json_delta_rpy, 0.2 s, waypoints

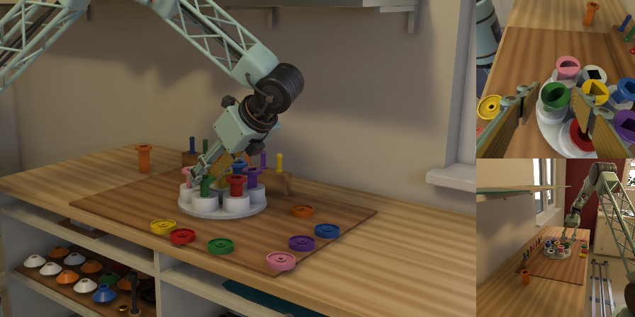R 447 -562 997, 9 70 -71, 99 -12 0, 62. Base. Camera -573 -1493 1423, 75 61 -27, 63 -78 0

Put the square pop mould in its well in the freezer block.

{"arm": {"position": {"x": 2.8, "y": 6.1, "z": 23.0}, "rotation": {"roll": 0.0, "pitch": 0.3, "yaw": 0.0}, "grip": 0.40}, "base": {"forward": 0.0, "left": 0.1, "turn_left": 0.0}}
